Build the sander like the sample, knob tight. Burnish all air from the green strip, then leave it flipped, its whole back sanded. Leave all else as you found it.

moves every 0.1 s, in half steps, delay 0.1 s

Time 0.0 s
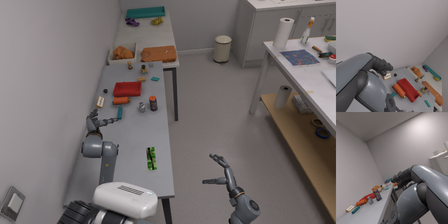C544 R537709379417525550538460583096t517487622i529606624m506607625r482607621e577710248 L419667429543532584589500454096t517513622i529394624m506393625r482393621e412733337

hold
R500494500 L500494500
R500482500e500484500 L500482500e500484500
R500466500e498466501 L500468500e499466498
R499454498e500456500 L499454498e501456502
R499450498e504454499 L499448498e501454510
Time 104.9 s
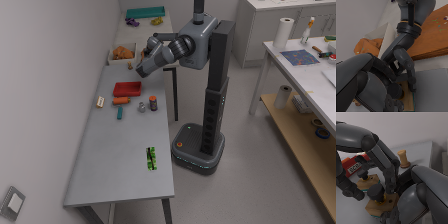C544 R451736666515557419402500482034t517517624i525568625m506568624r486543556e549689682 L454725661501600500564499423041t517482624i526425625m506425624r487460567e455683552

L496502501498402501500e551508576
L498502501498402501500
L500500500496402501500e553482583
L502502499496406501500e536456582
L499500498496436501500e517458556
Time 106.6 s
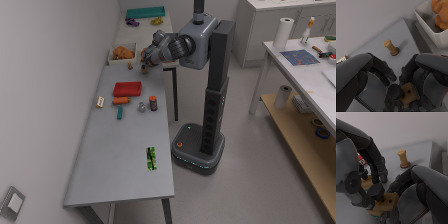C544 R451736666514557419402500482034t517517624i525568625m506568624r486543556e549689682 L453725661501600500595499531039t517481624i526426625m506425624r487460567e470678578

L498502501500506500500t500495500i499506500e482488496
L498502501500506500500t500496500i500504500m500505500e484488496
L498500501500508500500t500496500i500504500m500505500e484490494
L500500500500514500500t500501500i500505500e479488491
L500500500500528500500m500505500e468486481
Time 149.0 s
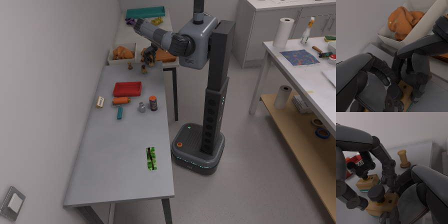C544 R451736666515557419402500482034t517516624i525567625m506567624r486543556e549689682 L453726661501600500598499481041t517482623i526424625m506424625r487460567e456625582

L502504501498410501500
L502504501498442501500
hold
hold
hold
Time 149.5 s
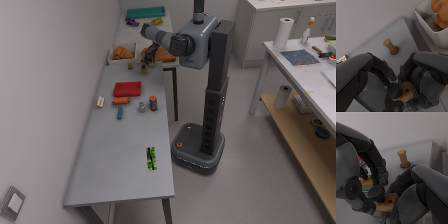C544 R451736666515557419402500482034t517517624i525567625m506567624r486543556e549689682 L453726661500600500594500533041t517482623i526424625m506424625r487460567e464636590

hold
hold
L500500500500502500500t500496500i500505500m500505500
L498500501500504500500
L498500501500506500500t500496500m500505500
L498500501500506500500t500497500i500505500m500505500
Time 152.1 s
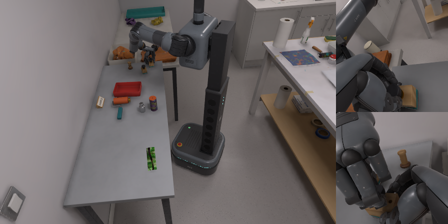C544 R451736666515557419402500482034t517516624i525567625m506567624r486543556e549689682 L453726661498600501419499441024t517475623i525435625m506434625r487458557e451629577

L500502500499540498500e514560515
L500502500500536500500
L500502500498522501500t502480494i499509497m500511496e515534511
L500504500498508501500t503477493i499510497m500512495
hold
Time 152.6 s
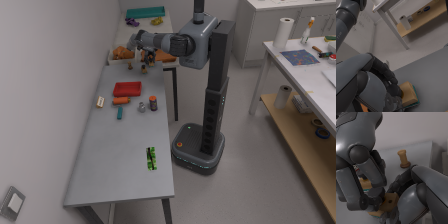C544 R451736666515557419402500482034t517517624i525567625m506567624r486543556e549689682 L453726660499600500405499468024t517475623i525435624m506434625r486457557e455643581

L500502500
L498500501500500500500
hold
hold
hold
L498500501500500500500
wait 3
Lt503478493
L500502500500496500500t501490498i500505499m500506498
L500504500500492500500t500501500i500499500m500500501
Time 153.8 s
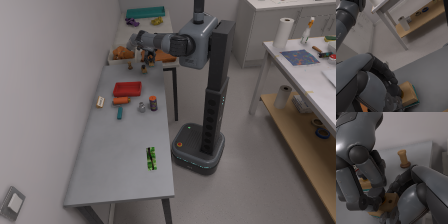C544 R451736666515557419402500482034t517517624i525567625m506567624r486543556e549689682 L453726660499600500405499470024t517475623i525435624m506434625r486457557e455644581

L500504500500490500500m500499500e489502490
L498502501500486500500t500501500i500498500m500498500e485500483
L498502501500470500500t500501500i500498500m500498499
L501500502500452500500t500503500i500496500m500497500
L499498502500430500500t501507500i501492500m500492500r500501504
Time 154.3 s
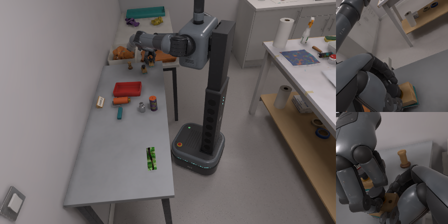C544 R451736666515557419402500482034t517517624i525567625m506567624r486543556e549689682 L453727660499600500410499457029t516477623i525433625m506431625r486457557e452643577

L499498504501414498500t501505500r500501505
L501498504501406498500m500495500r500501505
L502498501500402500500m500499500r500501505
L503498503500404500500r500501505
L502500506502404499500
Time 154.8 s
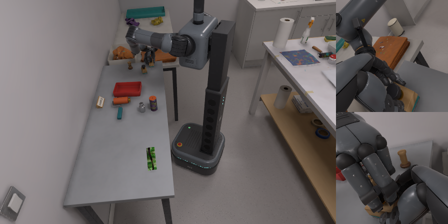C544 R451736666515557419402500482034t517516624i525567625m506567624r486543556e549689682 L454726661499600499467499406042t517482623i526425625m506424625r487459562e445628567

L501500504500404500500e561420560
L499500502500402500500r500500501
L494502502499402502500e572458564
L494502502499404502500e539496539
L498504499498404501500e503536518
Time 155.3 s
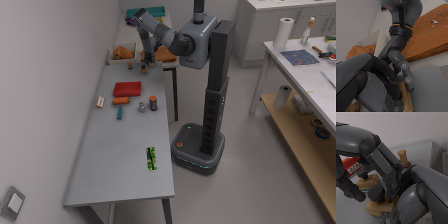C544 R451736666515557419402500482034t517517624i525567625m506567624r486543556e548689682 L453726662501600501553500415042t517483623i526425625m506424625r487459566e460611580

L499504498498402501500e479572506
L498502499496402501500e484586508
L498502499496404499500
L501502502498404499500
L503502503500410500500
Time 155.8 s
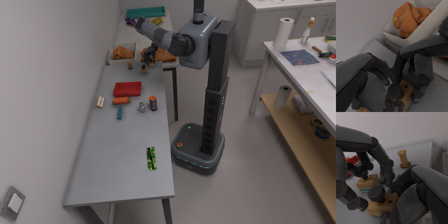C544 R451736666515557419402500482034t517516624i525567625m506567624r486543556e549689682 L453726660501600500599499489042t517483623i526425625m506424625r487459566e459626585

L502502501498442501500
hold
hold
hold
L501502502500502500500t500497500i500503500m500503500
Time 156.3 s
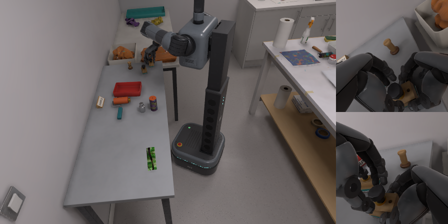C544 R451736666515557419402500482034t517517624i525567625m506567624r486543556e548689682 L453726661501600499595500532042t517483623i526425625m506424625r487459566e465634590

L501502502500504500500t500495500i500505500m500506500
L499502502500506500500
L498500501502508499500t500496500i500505500m500506500
L498500501502510499500t500496500i500505500m500506500
L498500501500512500500i500505500m500506500e497488497
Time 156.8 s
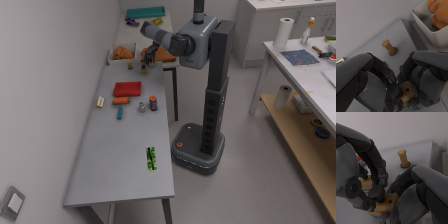C544 R451736666515557419402500482034t517517624i525567625m506567624r486543556e548689682 L453726661501600500596499527031t517478623i526430625m506431625r487459566e463633589

L500500500500520500500t500496500i500502500m500506500
L502500501500528500500i500502500m500502499
L501502502500538500500t500488497i499507498m500506497r500500498
L501502502500546500500t501481494i499511496m500510495r500500497
L501500502500552500500t501484495i499510497m500509496e480472478
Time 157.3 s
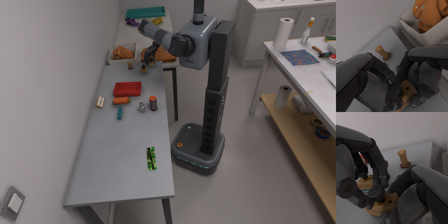C544 R451736666515557419402500482034t517516624i525567625m506567624r486543556e549689682 L453726661500600499600500506026t517475624i525432625m506434625r487459566e461629587

L501500502499554498500t501485496r500500497
L501500502499552498500r500500497
L502500501502552499500t501484496
L502500501502552499500r500500497e468500463
L501500502500552500500t502483496i499510498m500509497
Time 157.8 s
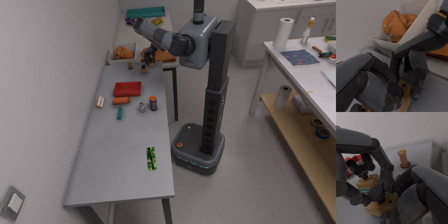C544 R451736666515557419402500482034t517516624i525567625m506567624r486543556e549689682 L453726661500600499591500459024t517474623i525433624m506434624r487459561e455624580

L501500502500552500500t502482495i499511497m500510496r500499497
L502500501500552500500t502480494
L502500501501552498500i499512497m500511496r500499498
L502500501501552498500r500499498
L500500500499554498500e489494480
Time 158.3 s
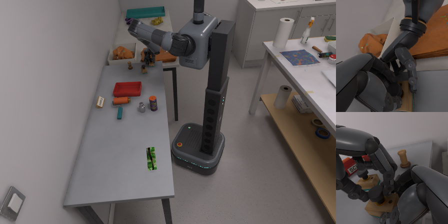C544 R451736666515557419402500482034t517516624i525566625m506567624r486543556e549689682 L453726661499600499561500421024t517474623i525433625m506434624r487458558e448623571

Ri500485496m499488496 L502500499500554500500
L502500501500552500500
L502500501499552498500
L502500501499552498500
L502502499499552498500
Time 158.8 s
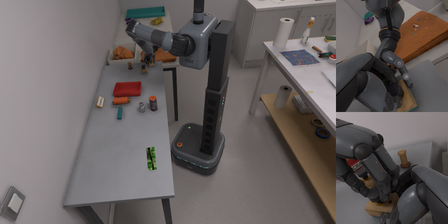C544 R451736666514557419402500482034t517516624i525566625m506567624r486543556e549689682 L453726661499600499516499401024t518474623i525433625m506435625r486458556e446622567

L502502499499554498500
L504502499499554498500e510500516
L504502499499552498500
L504502499499552498500
L504502499499554498500
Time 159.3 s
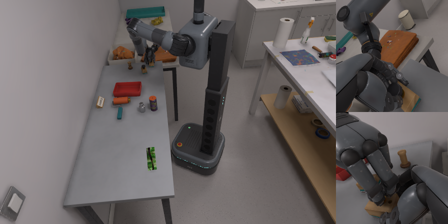C544 R451736666514557419402500482034t517516624i525566625m506567624r486543556e549689682 L453726661499600500468499405024t519474623i525432625m506435624r486458556e449621571

L504502499499554498500
L504502499500554500500t498480494i499512496m500510496r500499500e507536521
L504502499500554500500e504548515
L501502498499554498500e506556517
Re496496499 L501502498498554499500t496479494e514558521
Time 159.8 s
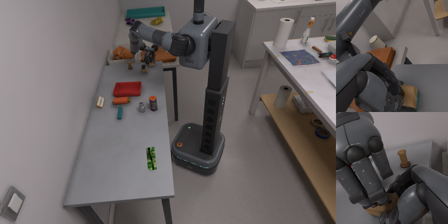C544 R451736666514557419402500483034t518516624i525566625m506566624r486543556e549689682 L453726661498600501427499431023t520474623i525433624m506435624r486457556e450629575

L502502499498554501500e521564524
L500504500500550500500
Rt499532491i500485495m499490496 L499504498499532498500
hold
R498500501500500500500 L498500501500500500500t494480494m500509497
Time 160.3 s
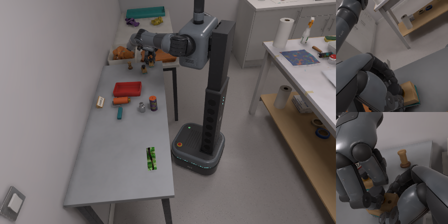C544 R451736666514557419401500483034t518516624i525567625m506566624r486543556e549689682 L453726661499600501405500467023t521474623i525433624m506436624r486457556e455643581

hold
hold
L500500500500500500500
hold
Lt495478493m500510496
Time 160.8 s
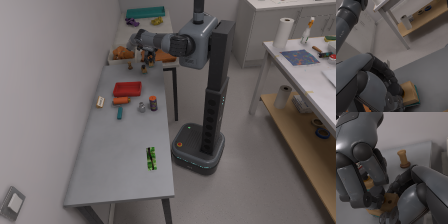C544 R451736665513557419401500484034t518516624i525567625m506566624r486543556e550689682 L453726660499600501406500467023t519474623i525433624m506435624r486457556e455642581

L501502502500508500500t496475491i499514496m500511495
L501502502500518500500e517532510
L501502502500524500500
L499504502500524500500
Rt498532492i500485496 L500504500500516500500e524540512
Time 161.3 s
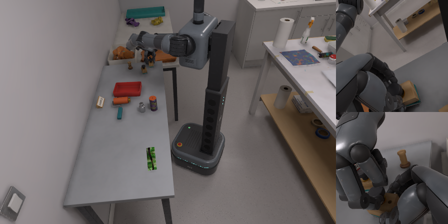C544 R451736665513557419401500484034t518516624i525566625m506566624r486543556e550689682 L453726661499600501403500476023t519473623i525433624m506436624r486457556e457647583

L500504500500508500500
hold
hold
L498500501500500500500
Lt494476492
